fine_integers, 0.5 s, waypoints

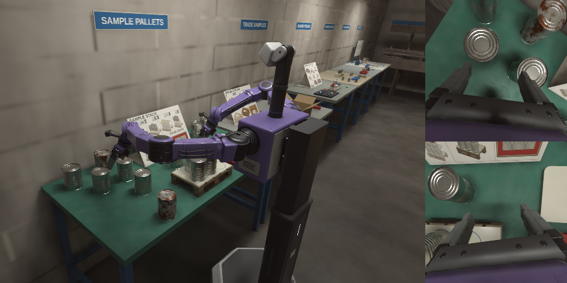R 536 -47 155, 44 12 -89, 26 -97 0, 94. L 621 468 159, 41 21 -89, 45 -89 0, 94. Base. Camera -500 1041 847, 59 -68 -42, -73 -68 6
53593,-4651,15488,-29717,-3891,-7198,9400,62101,46826,15919,-28691,-6876,-7038,9400,0,0,0

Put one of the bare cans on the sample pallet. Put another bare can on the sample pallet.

56619,7041,15558,-29656,-3892,-7255,9400,62953,51595,15455,-28314,-7569,-7100,9400,-5,0,-1
